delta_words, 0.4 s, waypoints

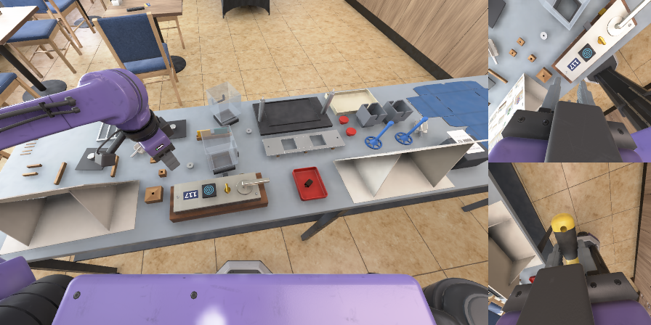R 707 363 19, 1 100 0, 3 0 -100, 31. L -195 412 274, 7 100 7, 70 0 -71, 34. Base. Head 0 57. Camera 682, 0 84 54, 100 0 0

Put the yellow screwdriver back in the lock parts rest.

R right 0 close 31 L left 98 up 41 near 13 tipnear 4 tipleft 3 B500500501 E501496
